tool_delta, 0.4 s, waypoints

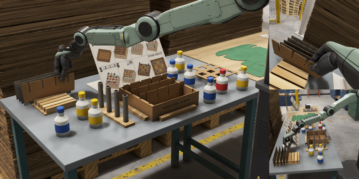R -353 666 1718, -18 98 -5, -58 -7 81, 0, tips 20 46 149, 31 64 149, 9 63 150, -13 51 68. Base. Camera 780, -1 39 92, 100 2 0

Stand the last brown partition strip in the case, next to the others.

R495494487t501514495i499494498m499492496r500500499 B500500500
